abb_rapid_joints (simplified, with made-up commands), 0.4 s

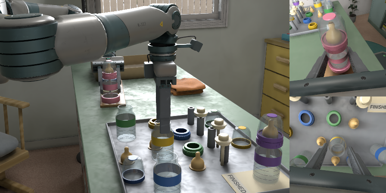R joints 88 73 -85 110 90 -93 48, 518 -470 109, 0 0 -100, -20 -98 0, 62. L joints 83 48 -108 117 133 -27 111, 472 25 61, -13 -85 -50, -99 15 0, 56. Torso joints 614. Base. Camera 259 -1221 442, 26 91 -31, 96 -28 -2
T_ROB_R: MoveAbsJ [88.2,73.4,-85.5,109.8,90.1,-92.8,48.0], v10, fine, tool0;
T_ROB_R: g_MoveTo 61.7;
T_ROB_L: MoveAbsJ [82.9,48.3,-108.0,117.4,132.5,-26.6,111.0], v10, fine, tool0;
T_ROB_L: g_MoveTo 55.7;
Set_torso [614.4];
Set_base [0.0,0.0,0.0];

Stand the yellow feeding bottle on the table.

T_ROB_R: MoveAbsJ [88.2,73.5,-85.5,109.9,90.2,-92.8,48.0], v10, fine, tool0;
T_ROB_R: g_MoveTo 43.5;
T_ROB_L: MoveAbsJ [82.6,48.3,-107.7,117.3,132.6,-26.5,110.6], v10, fine, tool0;
T_ROB_L: g_MoveTo 69.9;
Set_base [0.0,-0.1,0.0];
